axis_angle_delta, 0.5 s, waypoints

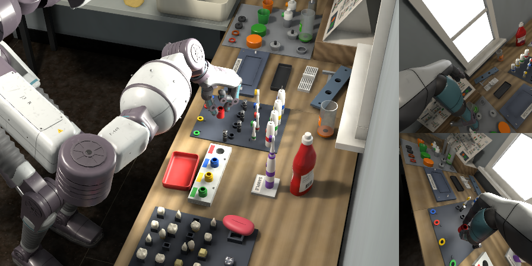R 541 252 58, 0 -1 -100, 56 83 -1, 6, tips 21 38 153, 24 74 155, 9 54 80. L 513 653 317, 0 0 -100, -100 0 0, 119, tips 21 13 152, 30 -130 154, 6 -130 154. Camera 1278 -934 1269, -41 60 -68, 83 55 -2

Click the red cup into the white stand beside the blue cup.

right position: 5.6 -9.1 3.1; rotation: 0.04 0.03 -1.00 6.8; gripper: 0.0; thumb: 0.2 1.7 -0.5; index: 0.3 -1.7 -0.6; middle: 0.0 0.0 -0.1
left position: 0.0 -0.1 0.1
